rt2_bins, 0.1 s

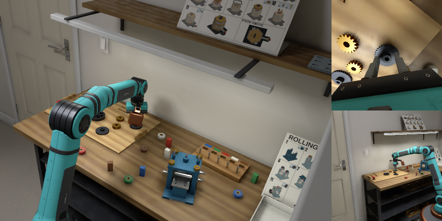R 789 230 34, 0 0 -100, 73 -68 0, 42. Base. Camera -253 -735 1014, 68 51 -53, 64 -77 9

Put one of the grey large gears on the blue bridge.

0 127 128 128 128 128 128 250 128 128 128
